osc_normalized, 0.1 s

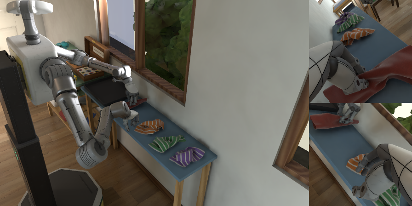R 414 -292 102, 3 2 -100, 93 37 3, 34, tips 15 26 134, 26 75 136, 7 76 135, -11 44 71. L 589 -41 58, -1 0 -100, 0 100 0, 3, tips 16 -33 135, 25 -52 135, 6 -53 135, -11 -47 60. Base. Camera -284 -1373 1137, 52 65 -56, 79 -61 3

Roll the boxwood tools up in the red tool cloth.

[0.000, 0.000, 0.000, 0.000, 0.000, 0.000, 0.35, 0.000, 0.000, 0.000, 0.000, 0.000, 0.000, 0.000, 0.000, 0.000, 0.000, 0.000, 0.000, 0.002, 0.010, -0.001, 0.000, 0.000, 0.000, 1.00, 0.000, 0.000, 0.000, 0.000, 0.000, 0.000, 0.000, 0.000, 0.000, 0.000, 0.000, 0.000, 0.000, 0.000, 0.000]
